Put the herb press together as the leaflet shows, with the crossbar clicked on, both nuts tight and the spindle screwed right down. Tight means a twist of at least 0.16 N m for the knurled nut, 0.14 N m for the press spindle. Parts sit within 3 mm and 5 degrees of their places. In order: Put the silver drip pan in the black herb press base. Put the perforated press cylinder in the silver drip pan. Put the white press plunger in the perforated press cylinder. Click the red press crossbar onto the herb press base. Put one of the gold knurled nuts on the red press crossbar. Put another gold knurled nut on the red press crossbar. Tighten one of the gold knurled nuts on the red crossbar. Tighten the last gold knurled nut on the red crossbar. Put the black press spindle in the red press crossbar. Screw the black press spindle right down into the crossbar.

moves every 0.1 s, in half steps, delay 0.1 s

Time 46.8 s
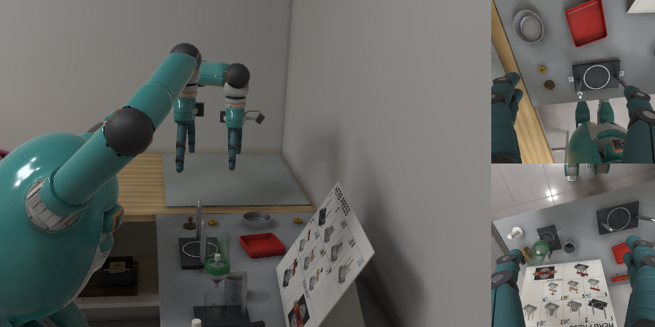C519 R471626624500600500505500600126t500425646i512574647m488574647e449592557 L500648698500600500495500400126t500575645i512426647m488426647e459605758

hold
R500494500e510506500 L500494500e506506501
R497480500e527510503 L497478500e512510504
R497464500500500497500e533504506 L497462500500500497500e517502503
R496452501e530492511 L497450500e513490501
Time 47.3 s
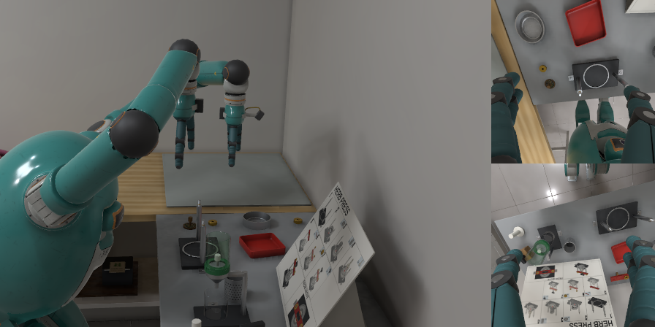C519 R471621624501600500505500600126t500425646i512574647m488574647e454593558 L500643698501600500495500400126t500575645i512426647m488426647e462606758

R496444501e523484515 L497442500e511482495
R497450500e512478514 L498450501500500500500e505476494
R498460501500500500500e503472508 L500460500e499474496
R498458501e492462506 L498458501e497470495
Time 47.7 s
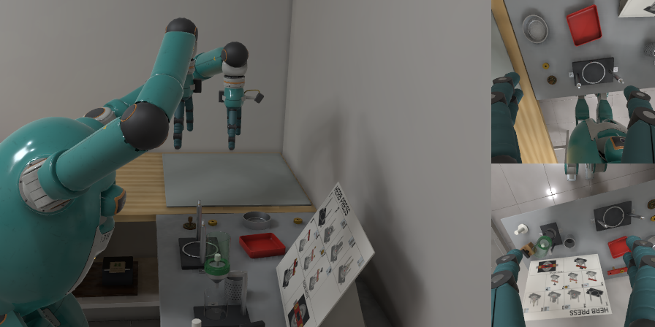C519 R470611624501600500505500600126t500425646i512574647m488574647e457590560 L500632698502600500495500400126t500575645i512426647m488426647e463602757

R499458498e485458503 L497458500e493468493
R500464500e485462503 L500466500e494472492
R504470499e485466503 L502472499e493478490
R507482500500500503500e480470499 L506486501500500503500e490482490
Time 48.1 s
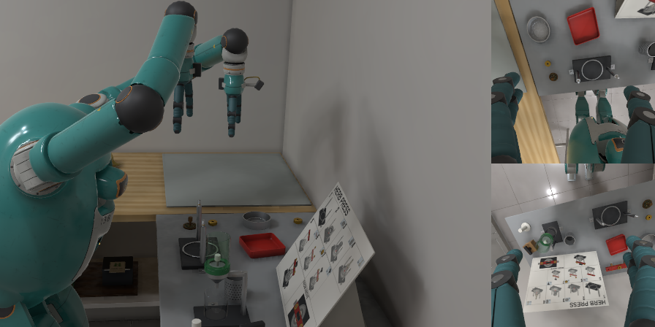C519 R469602624501600500505500600126t500425646i512574647m488574647e454582561 L499623698502600500495500400126t500575645i512426647m488426647e462595756

R510500500 L507504500e500502490
R510510500500500503500 L506512498500500503500
hold
L500492500
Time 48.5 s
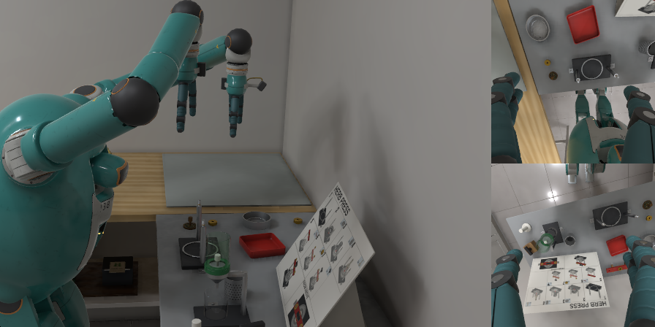C519 R472602624499600500505500600126t500425646i512574647m488574647e452579561 L501624697499600499495499400126t500575645i512426647m488426647e462595754

hold
Rt500502500i500498500m500498500 L496498501502498499500t500497500i500503500m500503500
Rt500511500i500489500m500489500 L502506503502486499500t500489500i500511500m500511500e493490505
Rt500512500i500488500m500488500 L507516510500472500500t500488500i500512500m500512500e485480510
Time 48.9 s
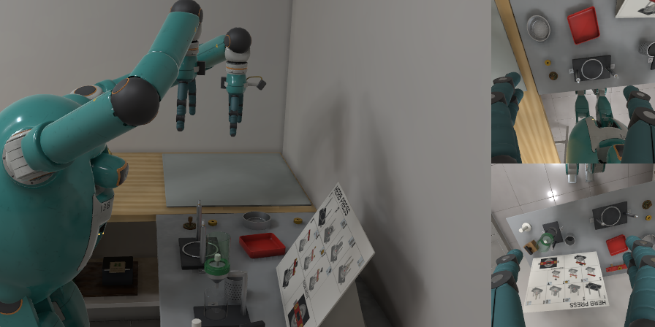C519 R471602624499600500505500600124t500429646i512570647m488570647e452578561 L501624698500600500500500400124t500571646i512430647m488430647e461594754

Rt500510499i500489499m500489499 L510530517500456500500t500492501i500501500m500501500e480480517
Rt500508499i500490499m500490499 L512542524500442500500t500483503i500512503m500512503e483496522
Rt500506500i500489500m500489500 L516562530500432500500t500501500i500503500m500503500e488516525
Rt500506500i500488500m500488500 L523580540502422499500t500502498i500502499m500502499
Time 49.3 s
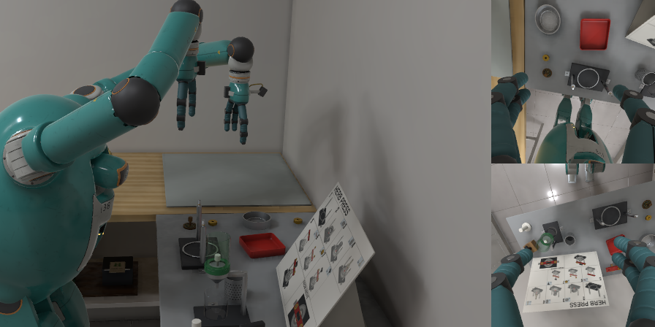C519 R471602624499600500505500600097t500441645i512555646m488555646e452579561 L504635703499600500541500409098t500557648i512441649m488441649e458594759

Rt500506500i500488500m500488500 L526584543500418497500t500504498
Rt500507500i500495500m500495500 L524590544499416498500t500479501i500514501m500514501
Rt500508500i500496500m500496500 L524588544500416500500t500500499i500500499m500500499
Rt500509500i500498500m500498500 L525588546502416499500t500504499
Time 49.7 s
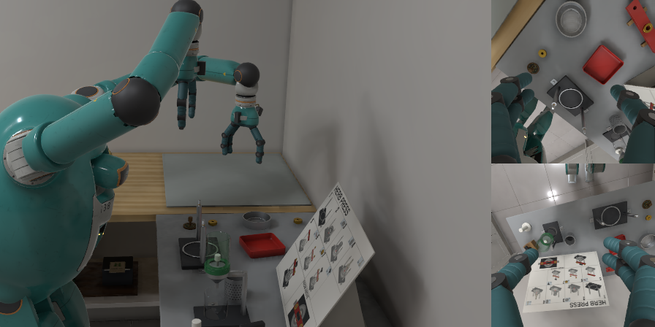C519 R471601624499600500505500600081t500448646i512546647m488546647e452578561 L509652711500600500583500445090t500552647i512445648m488445648e456599763

Rt500506501i500492500m500492500 L526590543502416499500i500493499m500493499
Rt500498500i500499500m500499500 L526590543502416499500
Rt500502500 L526588543500416497500i500499500m500499500
Ri500502500m500502500 L524588544500418497500
